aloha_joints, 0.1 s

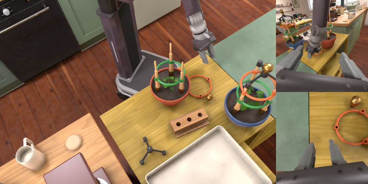R joints -15 43 88 33 66 -19 149, 465 -146 856, 45 -18 -88, -38 -92 0, 37. L joints 22 67 21 113 -97 -76 140, 326 63 1042, 17 -97 -18, -94 -11 -32, 94. Torso joints 894. Base. Camera 623 -911 1876, -33 39 -86, 88 46 -12
[0.377, 1.166, 0.372, 1.965, -1.693, -1.326, 2.438, 1.00, -0.264, 0.751, 1.528, 0.583, 1.147, -0.325, 2.609, 0.40, 0.894, 0.000, 0.000, 0.000]

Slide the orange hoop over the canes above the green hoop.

[0.377, 1.166, 0.372, 1.966, -1.692, -1.326, 2.438, 1.00, -0.198, 0.731, 1.563, 0.554, 1.094, -0.299, 2.610, 0.40, 0.894, 0.000, 0.000, 0.000]
